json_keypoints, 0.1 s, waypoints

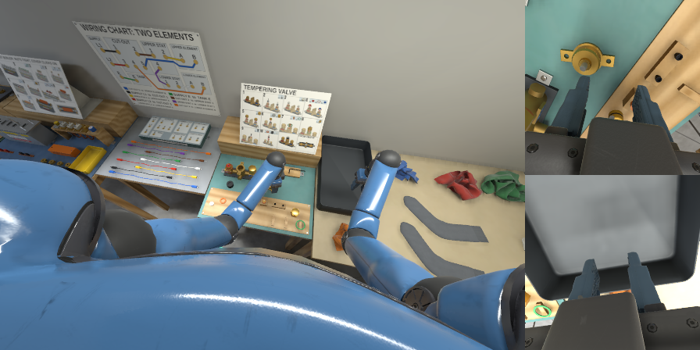R 530 -361 141, 0 0 -100, 0 -100 0, 36. L 491 33 89, 0 0 -100, -93 -36 -1, 51. Base. Head 11 60. Camera 96 12 882, 49 9 -87, 19 -98 0
{"right": {"points": [530.3, -360.7, 261.4, 529.9, -332.8, 141.4, 529.9, -388.4, 141.4]}, "left": {"points": [490.3, 32.9, 208.9, 457.6, 20.1, 88.7, 524.1, 46.1, 89.0]}, "base": [0.0, 0.0, 0.000], "head": [0.188, 1.050]}

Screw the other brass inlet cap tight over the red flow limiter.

{"right": {"points": [529.9, -360.6, 261.4, 529.9, -332.8, 141.4, 529.8, -388.4, 141.4]}, "left": {"points": [450.2, -24.6, 195.2, 435.4, -56.9, 75.2, 466.5, 7.5, 75.3]}, "base": [0.4, -0.2, -0.001], "head": [0.187, 1.050]}
